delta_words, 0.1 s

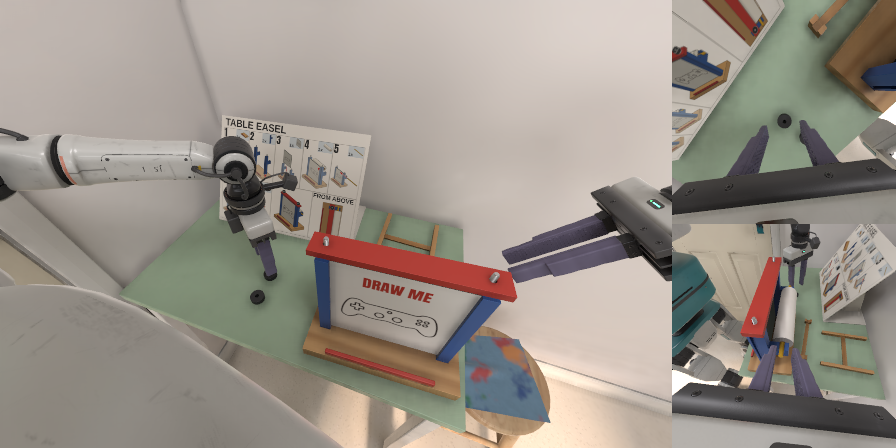R 270 309 229, -70 70 10, 27 13 95, 28. L -164 473 365, 0 100 0, 51 0 -86, 58. Base. Camera 544, 0 70 71, 100 0 0

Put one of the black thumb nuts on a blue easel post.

R right 0 tipaway 0 L down 8 tipaway 0 B500500500
